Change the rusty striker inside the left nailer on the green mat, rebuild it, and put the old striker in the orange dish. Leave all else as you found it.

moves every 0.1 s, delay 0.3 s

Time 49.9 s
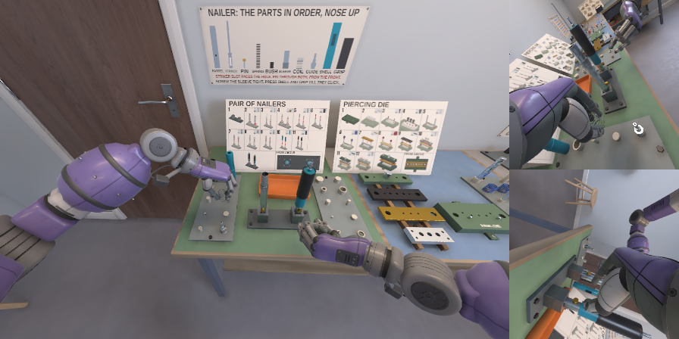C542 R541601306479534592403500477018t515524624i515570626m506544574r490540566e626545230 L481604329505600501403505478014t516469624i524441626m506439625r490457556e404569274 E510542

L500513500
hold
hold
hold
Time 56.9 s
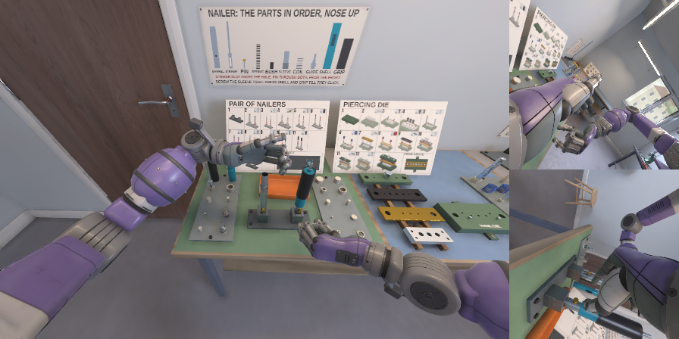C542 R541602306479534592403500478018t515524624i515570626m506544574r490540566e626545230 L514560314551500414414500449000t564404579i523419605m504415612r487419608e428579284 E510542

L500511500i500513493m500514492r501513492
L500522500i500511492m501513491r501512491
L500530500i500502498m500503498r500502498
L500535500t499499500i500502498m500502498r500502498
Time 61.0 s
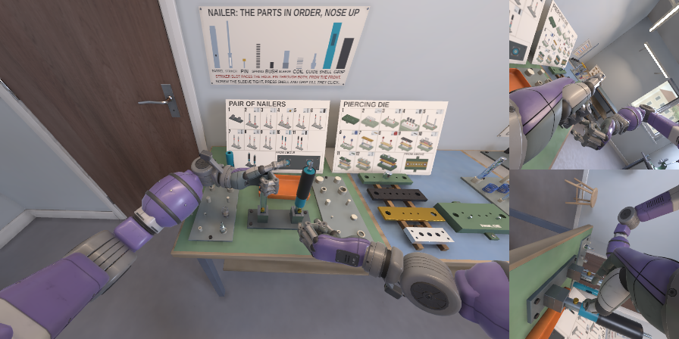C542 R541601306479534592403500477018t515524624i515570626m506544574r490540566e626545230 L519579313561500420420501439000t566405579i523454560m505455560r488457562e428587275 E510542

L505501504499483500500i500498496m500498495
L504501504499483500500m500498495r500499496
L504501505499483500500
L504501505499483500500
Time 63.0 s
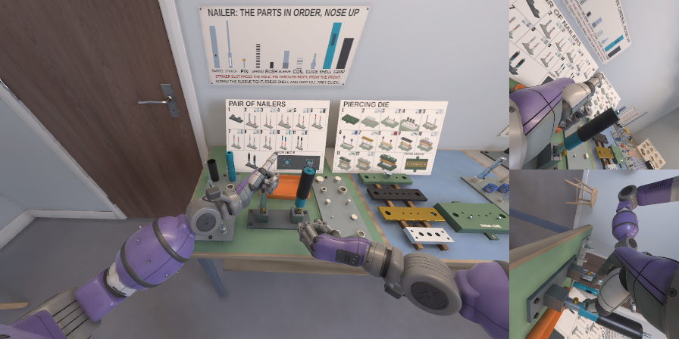C542 R541602306479534592403500478018t515524624i515570626m506544574r490540566e625545230 L527579323599500489489502401000t566405579i523457557m505458553r488460558e421596255 E510542

L497501499i500482532m500474543r500483530
L497501499i500484521m500477527r500483520
L497501499i500489509r499489509
L498500499r499495504
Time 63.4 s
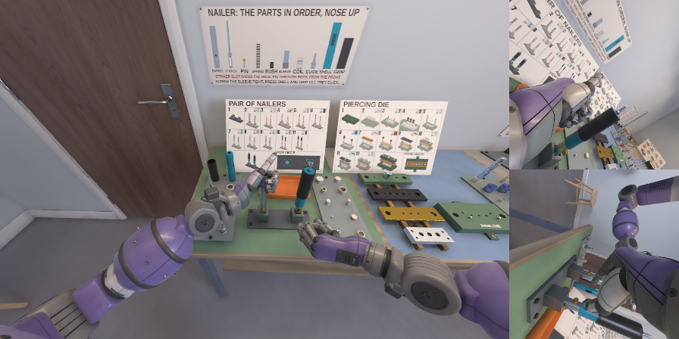C542 R541601306479534592403500477018t515524624i515570626m506544574r490540566e626545230 L526579322599500490490501401000t565405579i522451581m505452583r488453582e421596254 E510542

L498500499i500497501r500498501
L498500499
L498500499
L498499499
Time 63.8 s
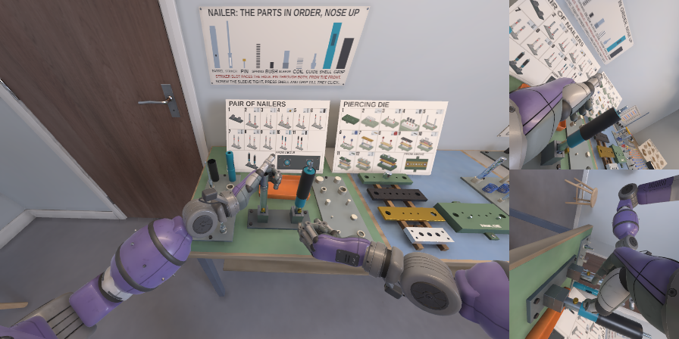C542 R541601306479534592403500477018t515524624i515570626m506544574r490540566e626545230 L525579322600500490490500400000t564404579i522436595m505434600r487439596e420596253 E510542

L498495499
L499489500
L500479500e505502502
L500470500
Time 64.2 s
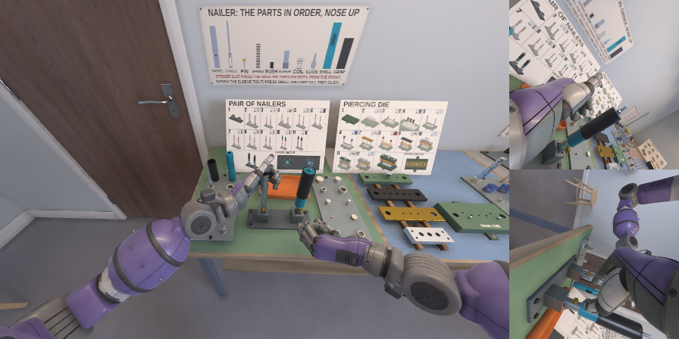C542 R541601306479534592403500477018t515524624i515570626m506544574r490540566e626545230 L524579321600500490490500400000t564404579i522436595m505434600r488439595e420596253 E510542

L500465500
L500467500
L500474500
L500483500
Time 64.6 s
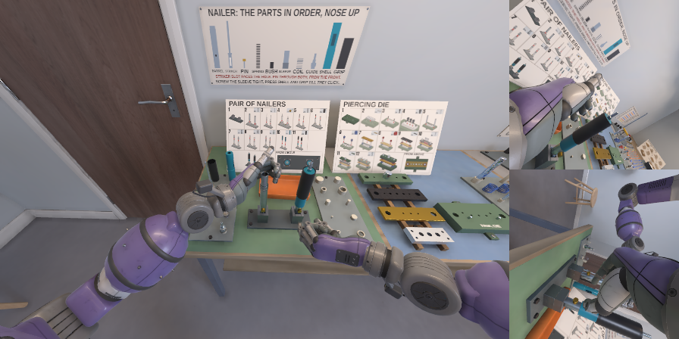C542 R541601306479534592403500478018t515524624i515570626m506544574r490540566e626545230 L524569321600500490490500400000t564404579i522436595m505434600r488439595e423597254 E510542

L500493500
hold
hold
hold
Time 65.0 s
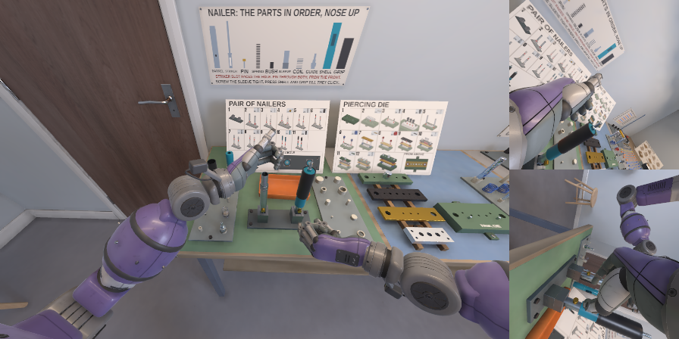C542 R541602306479534592403500478018t515524624i515570626m506544574r490540566e626545230 L524560321600500490490500400000t564404579i522436595m505434600r488439595e425597257 E510542

Lt507509506i500498509m500499502
Lt512537524i500487524m500492511r500506496
Lt496568540i501469529m501477521r501515489
Lt458589539i501464519m501465521r501519477
Lt442575522i501476506m501472512r502515476
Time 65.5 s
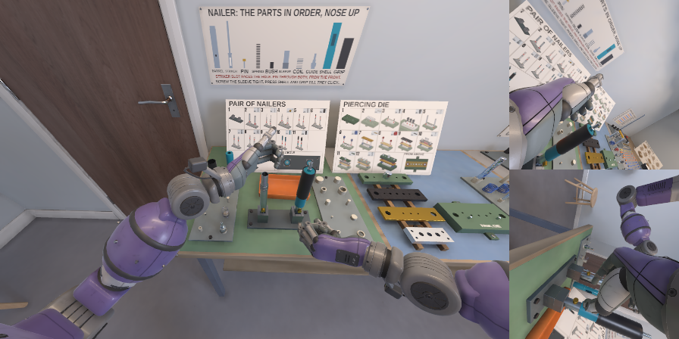C542 R541602306479534592403500477018t515524624i515570626m506544574r490540566e626545230 L524560321600500490490500400000t567408583i522435601m505433602r488439595e425597257 E510542

Lt457547505i500490499m501482504
Lt481521497i500496499
Lt491507498r500501497
Lt494500500i501499500m500501500
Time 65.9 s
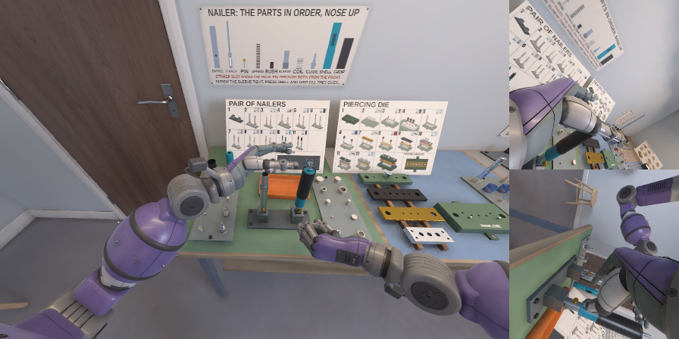C542 R541602306479534592403500477018t515524624i515570626m506544574r490540566e626545230 L524560321600500490490500400093t524505625i523397625m506397625r490459569e425597257 E510542

L500500500501501500500t495493501i500507501m500507500r500500499
L500500501502502501500t498488501i500511501m500512500
L499500502505505503500t499488501i500510500m500512500
L498499502509508506500t500489500m500512500
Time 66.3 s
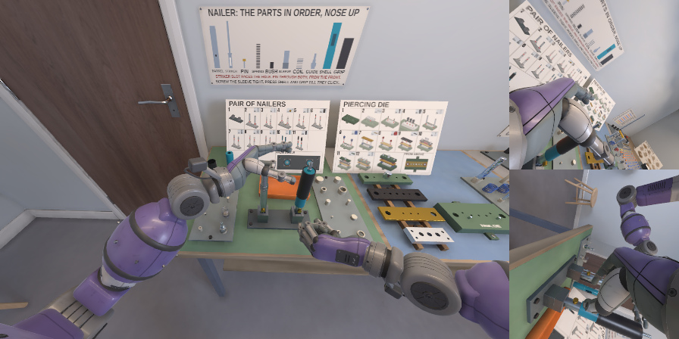C542 R541602306479534592403500478018t515524624i515570626m506544574r490540566e626545230 L524560321599500490490500401096t516509624i524398625m506397625r490460566e425597257 E510542

L497500503511511507500t500489500i500507499m500512500
L496500503512512507500t500490500i500511500m500512500
L496500504513512508500t500489500i500511500m500512500
L496500504513511508500t500490500i500511500m500512500
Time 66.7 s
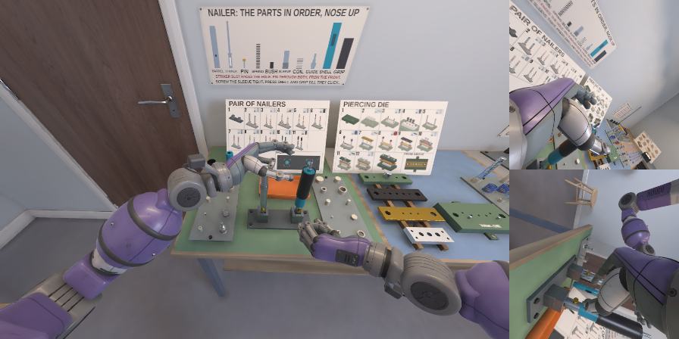C542 R541602306479534592403500478018t515524624i515570626m506544574r490540566e626545230 L523560321598509480479510403069t515495625i524409626m506412625r490460566e417588265 E510542

L497500503513512508500t500491500i500512500m500512500
L497499502513513508500t500491500i500512500m500507500
L497498502513513508500t500490500i500507500m500505500
L497499503513512508500t500496500i500506500m500503500
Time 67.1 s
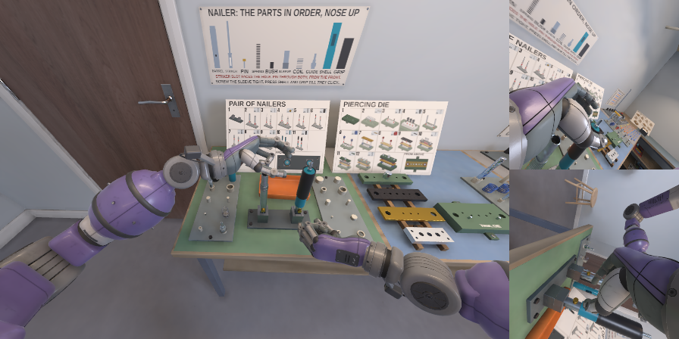C542 R541602306479534592403500478018t515524624i515570626m506544574r490540566e626545230 L521561323591524467461524411042t515483625i524423626m506427625r490460566e413579272 E510542

L498500502513512508500t500495500m500503500
L498500502513512508500t501494498i500505499m500504499r500500499
L497499502513512508500t502481494i499510497m499510496r500500497
L497499502513512508500t500499500i501500500m500499500r501500500
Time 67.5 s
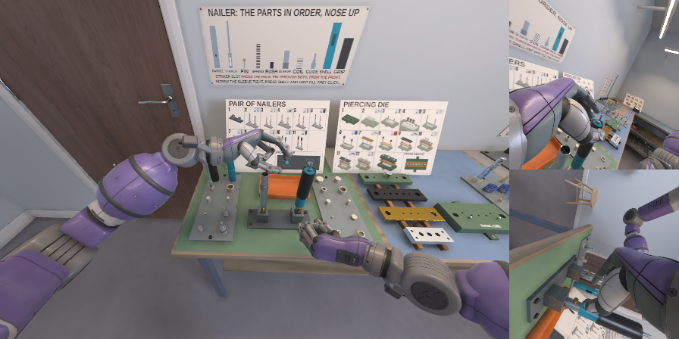C542 R541602306479534592403500478018t515524624i515570626m506544574r490540566e626545230 L520561323581541457443534425027t515475625i524433626m506433625r490460566e417577278 E510542

L498500502513512508500t499505501i500497501m500497501r500500501
L498500502513512508500t499510503
L498500502513513509500
L498500501513512509500
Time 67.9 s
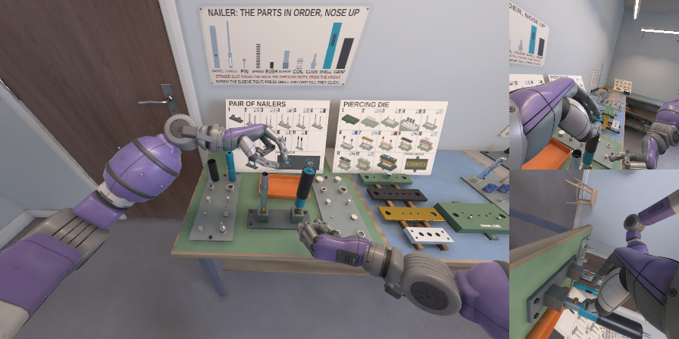C542 R541602306479534592403500478018t515524624i515570626m506544574r490540566e626545230 L518561324569556454429539441013t516465623i524438625m506437624r490460565e420574283 E510542

L498500501514512508500
L498500501514512508500
L498500501513512508500
L499500501513512509500
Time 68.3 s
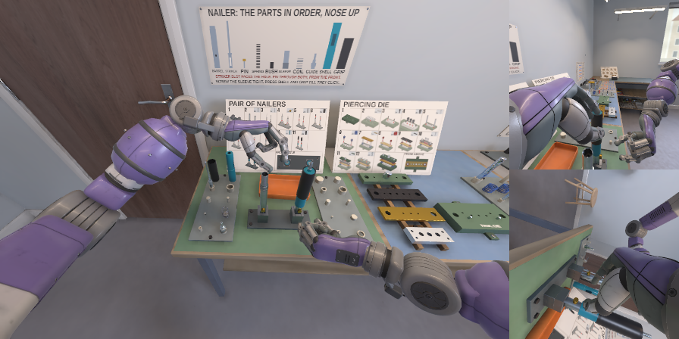C542 R541602306479534592403500478018t515524624i515570626m506544574r490540566e626545230 L517562324551574456415539465024t515473625i523434626m506434625r490460566e425568291 E510542

L499500500513512508500
L499500500513512508500
L499501500513513508500
L499501500513512509500
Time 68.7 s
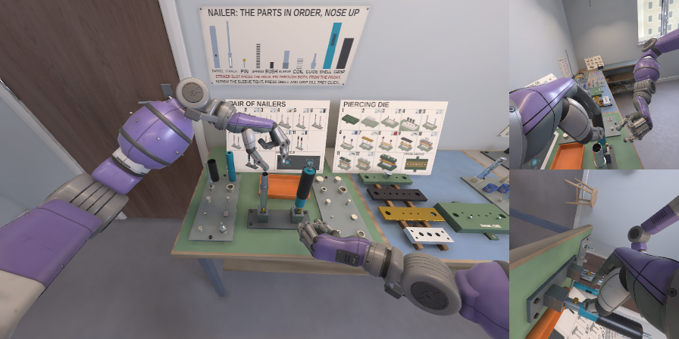C542 R541602306479534592403500478018t515524624i515570626m506544574r490540566e626545230 L515563325535586464406533488024t515473625i523434626m506434625r490460566e429562296 E510542

L499501500513512508500
L499501499513512508500
L499502499513512508500
L499502499513512508500
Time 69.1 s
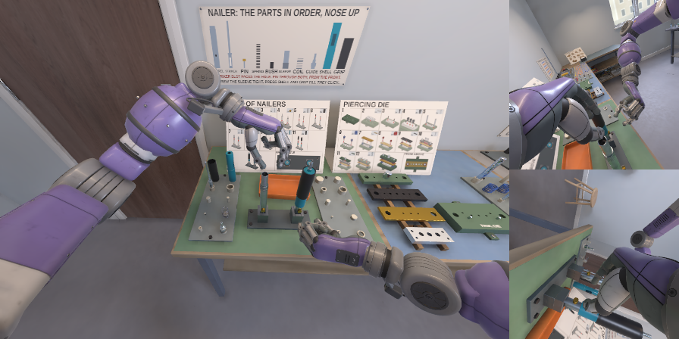C542 R541602306479534592403500478018t515524624i515570626m506544574r490540566e626545230 L514564325519595476403522510024t515473625i523434626m506434625r490460566e433557299 E510542

L499502499512512508500
L498504500512511508500
L497514500509508505500
L496528501
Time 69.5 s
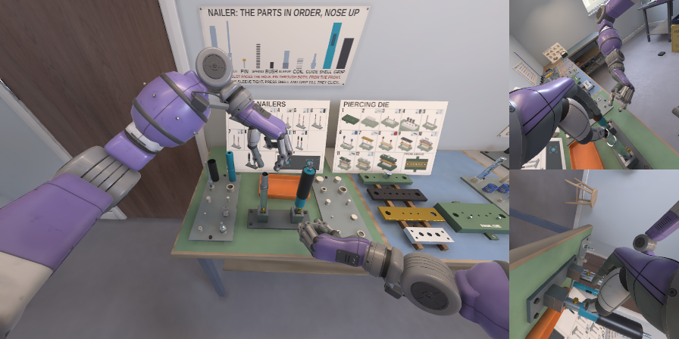C542 R541602306479534592403500478018t515524624i515570626m506544574r490540566e626545230 L513565326505600492405507530024t515473625i523434626m506434625r490460566e437552302 E510542

L496533501
L498526501
L500514500500512501500
L500506500500531501500
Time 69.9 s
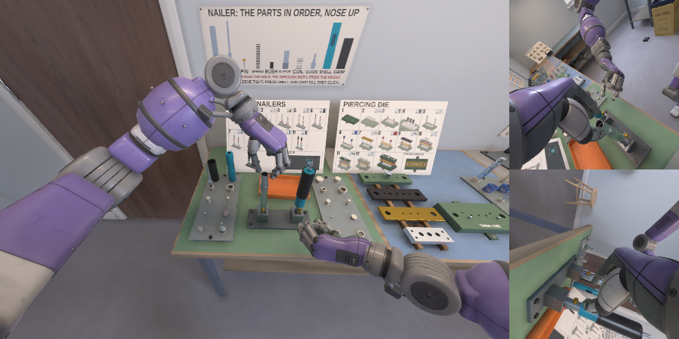C542 R541602306479534592403500477018t515524624i515570626m506544574r490540566e626545230 L512574326500600500407500537024t515473625i523434626m506434625r490460566e436556300 E510542

L501501500500545500500e532479514
L501500500500550500500e532465515
L500499500500550500500e531456514
L500499500500549500500e534455511
